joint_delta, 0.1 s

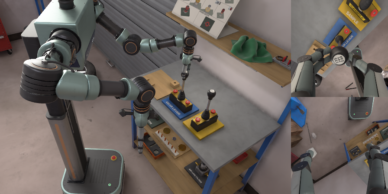R joints -17 112 121 -80 65 122, 395 -408 380, 0 0 -100, 0 100 0, 126, tips 0 -75 146, 12 74 147, -12 74 147. L joints 45 -11 62 -8 -108 77, 628 145 274, 0 0 -100, -32 -95 -1, 38, tips 0 28 145, 12 -27 147, -12 -27 146. Torso joints 941. Base. Camera 419 -1028 1152, -1 74 -68, 100 3 2

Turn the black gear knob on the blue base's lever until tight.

R501499501499501501500i500500500m500500500 L498502503502499238485t500480493i500517495m500515496 B500500500
